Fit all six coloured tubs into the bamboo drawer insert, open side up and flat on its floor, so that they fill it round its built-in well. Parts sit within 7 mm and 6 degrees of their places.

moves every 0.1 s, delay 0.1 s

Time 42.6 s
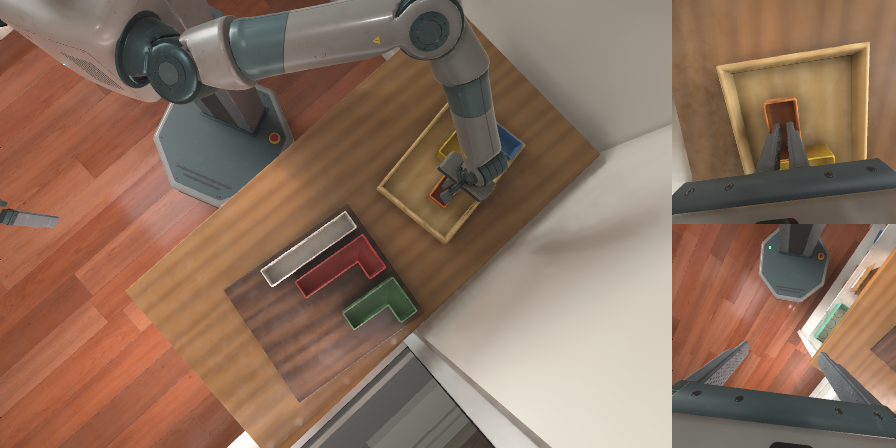C585 R340710278500600500592500460128e261663301 L581771300500600500423500564011e538645346

L495473495
L490476486500501500500
L479480470500503501500
L469482455500505501500
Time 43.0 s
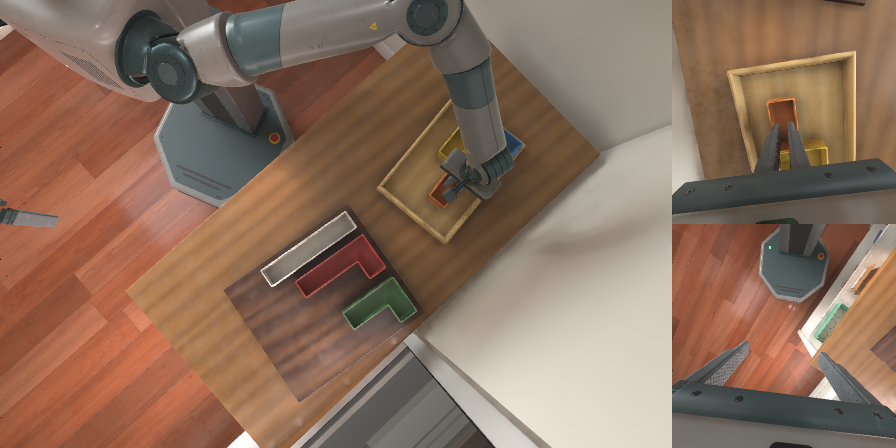C585 R340710278500600500592500460128e261663301 L580762299501600500423500564013e536640348

L462487443499506501500
L458492438499507500500
L456497436499507500500
L456499435500507500500
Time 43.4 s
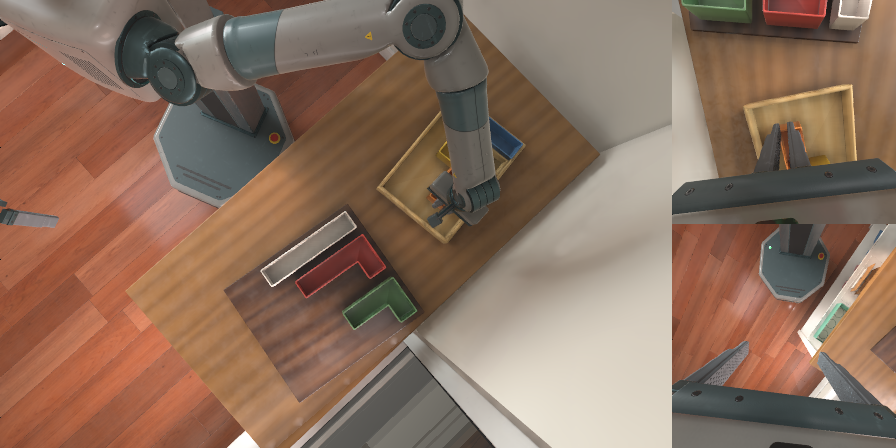C585 R340710278500600500592500460128e261663301 L569758282500600500427500569013e535636339

L456499435500506500500e501511458
L456499435500506500500
L456500436499506501500
L456502436499507501500
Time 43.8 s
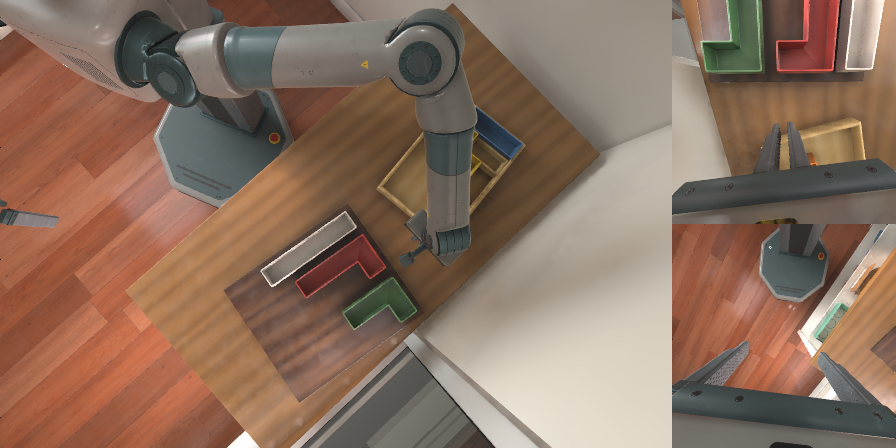C585 R340710278500600500592500460128e261663301 L555758261501600501432500574013e535638325

L456506435499507500500
L456509436499506500500
L460511442499506500500
L466510450499505500500
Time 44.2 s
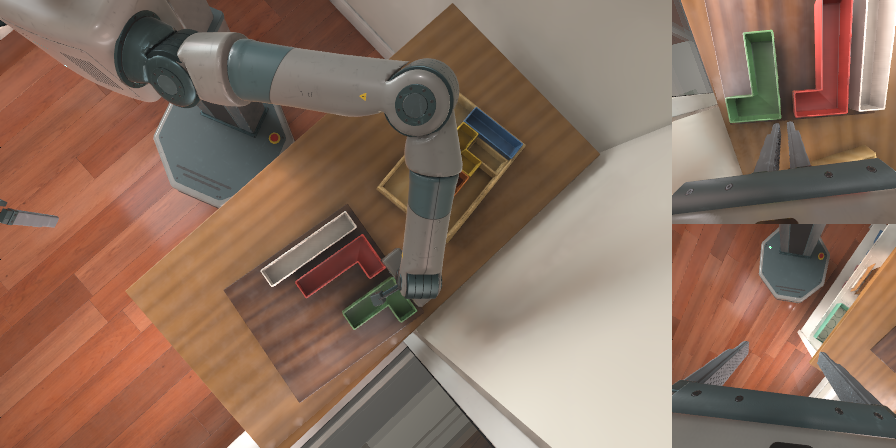C585 R340710278500600500592500460128e261663301 L541759239500600501438500579013e535646311

L475507463
L483504476499502500500
L490501488
L495500495
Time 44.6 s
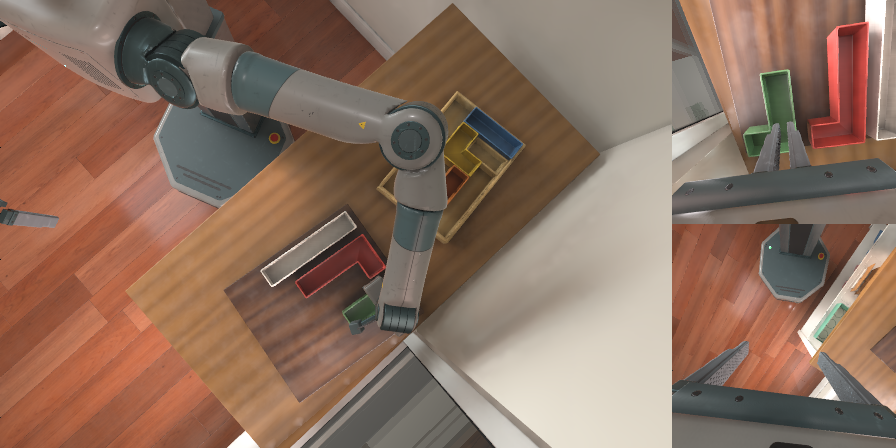C585 R340710278500600500592500460128e261663301 L532763225500600500442500581013e534657302

L498499499
hold
hold
hold
hold
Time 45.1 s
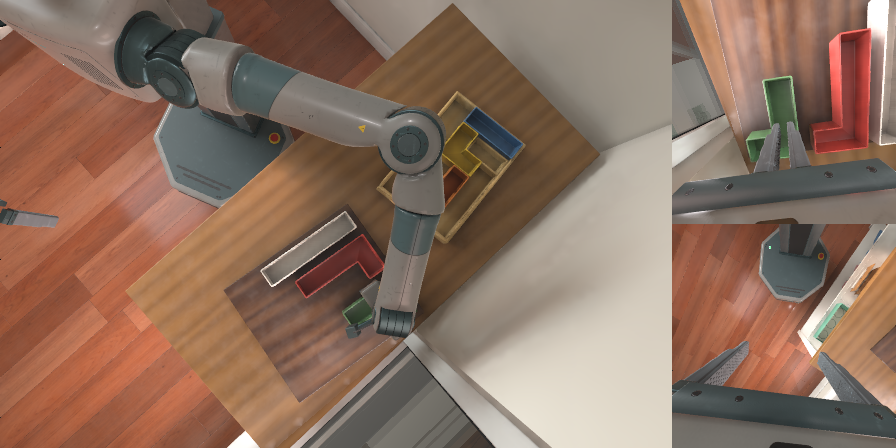C585 R340710278500600500592500460128e261663301 L531763224500600500442500582013e534658301

hold
L499499501
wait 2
L499504501500501500500
L499510502
L499518502
L500523501
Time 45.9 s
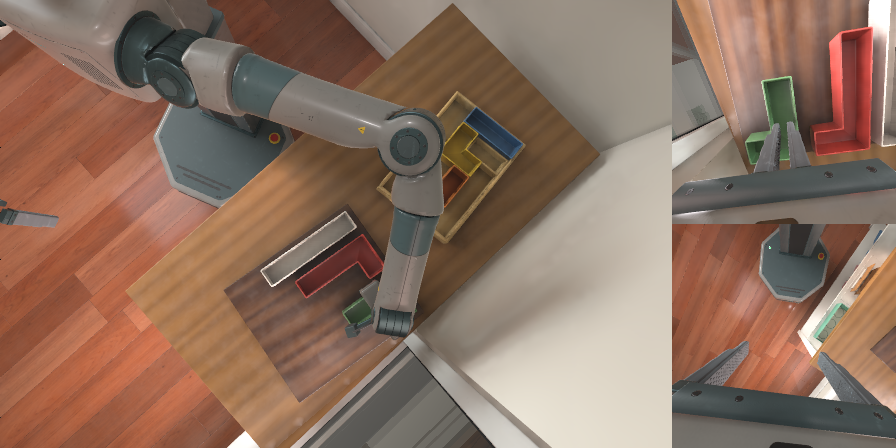C585 R340710278500600500592500460128e261663301 L530765224500600500443500582013e534659300

L500522501
L500518501
L499511501
L500506502500500500517
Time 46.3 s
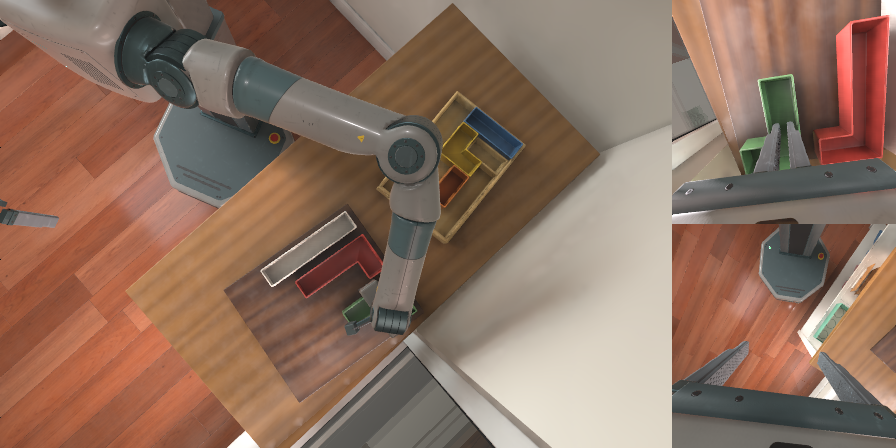C585 R340710278500600500592500460128e261663301 L530772224500600500443500582013e534662298

hold
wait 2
L499499501
L499495501
L499489501
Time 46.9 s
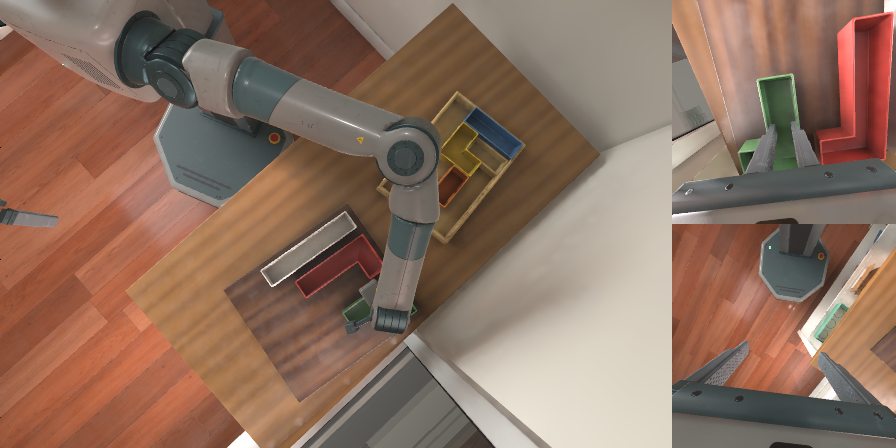C585 R340710278500600500592500460128e261663301 L530773224500600500443500582027e533663298

L500478501
L500469501
L499465501e502492508
L499466501
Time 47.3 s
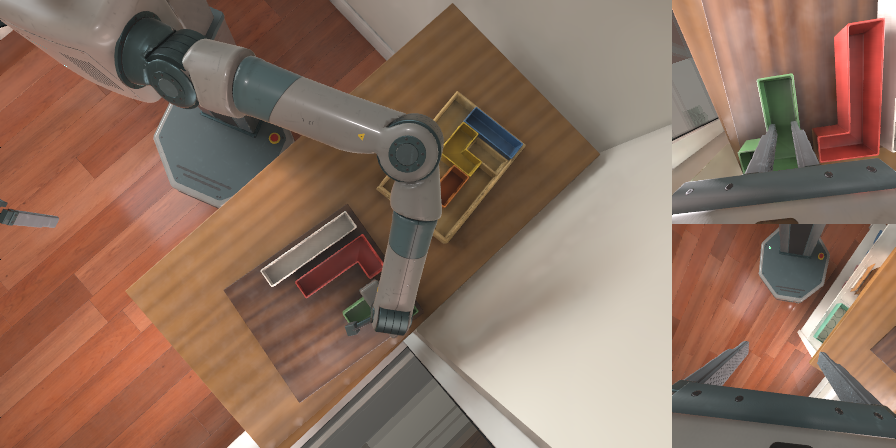C585 R340710278500600500592500460128e261663301 L531768224500600500443500582027e534660299

L500473502
L500481502
L499489501
hold
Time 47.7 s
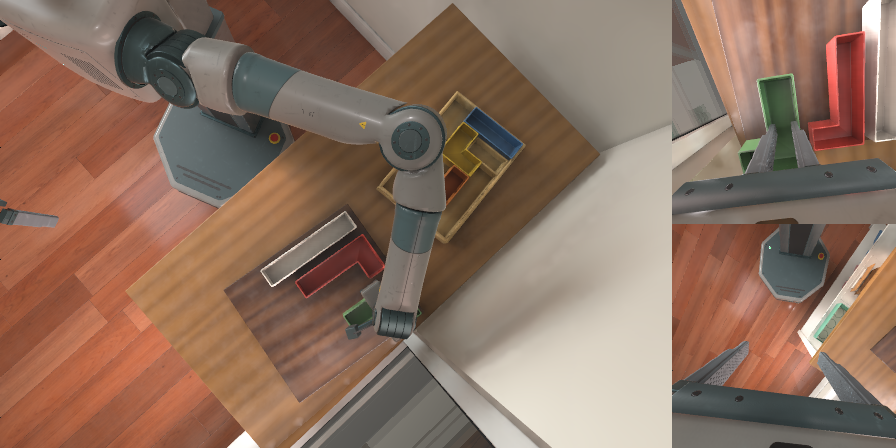C585 R340710278500600500592500460128e261663301 L530759224500600500443500582027e534658302

hold
hold
hold
L501492505500495500500
L503487509500490500500
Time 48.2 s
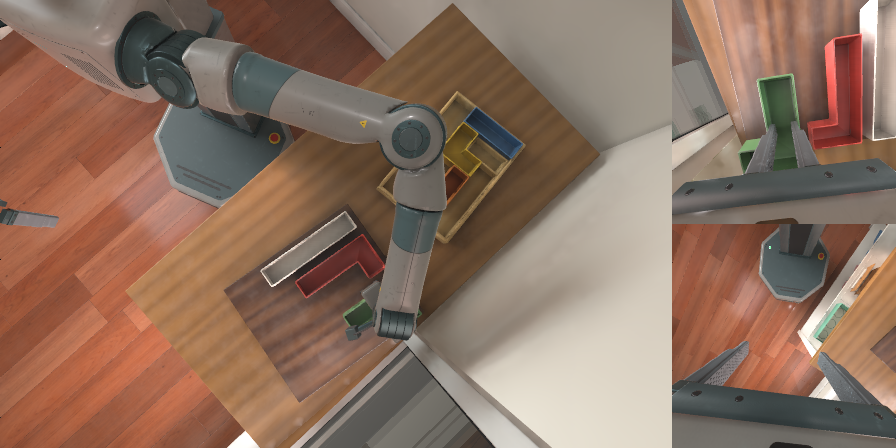C585 R340710278500600500592500460128e261663301 L530758224500600500443500582027e534657302

L507486518500480499500
L509489526500471500500
L512493532500463500500
L513496534500459500500
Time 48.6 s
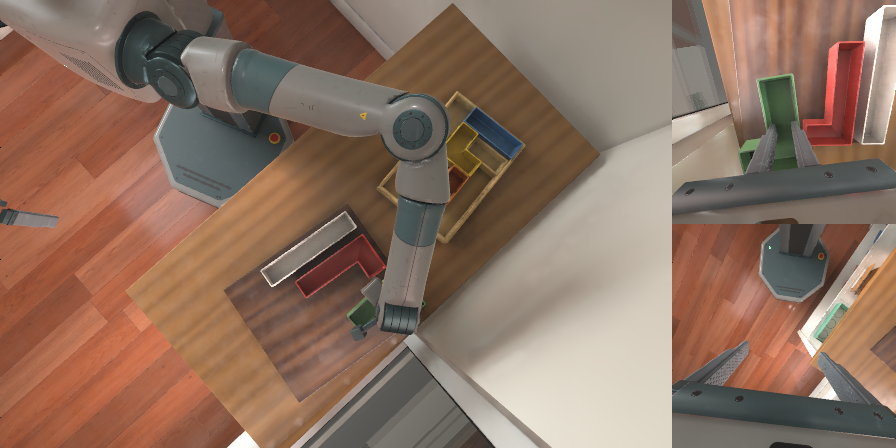C585 R340710278500600500592500460128e261663301 L532755228500600500429500570027e534652306

L514497535500458500500
L514498535500458500500
L514498536500458500500
L514498536500458500500
